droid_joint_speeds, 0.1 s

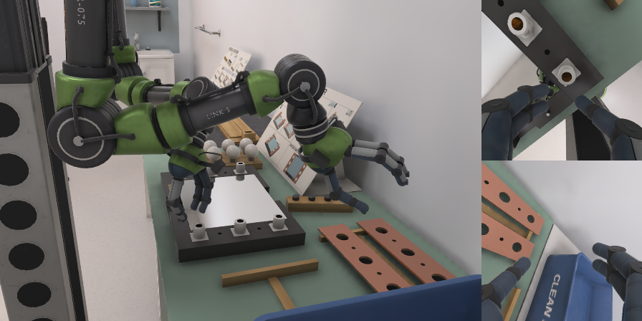R joints 12 -13 124 2 -91 30, 494 -347 212, 71 -45 -54, 31 -49 81, 78, tips 0 -49 146, 12 47 147, -12 47 147. L joints -60 -7 105 37 -89 103, 206 -118 89, 4 0 -100, -75 -66 -3, 33, tips 0 25 145, 12 -24 147, -12 -24 146. Torso joints 717. Base. Camera 90 -871 505, 27 89 -37, 96 -28 3

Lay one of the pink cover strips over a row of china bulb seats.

[-0.27, 0.16, -0.30, 0.08, 0.42, 1.71, 0.37, 0.000, 0.000, 0.000, 0.000, 0.000, 0.000, 0.000, 0.000, 0.000, 0.02, -0.28, 0.38, 0.00, -0.09, 0.04, 0.74, 0.000, 0.000, 0.000, 0.000, 0.000, 0.000, 0.000, 0.000, 0.000, 0.000, 0.000, 0.000, 0.00]
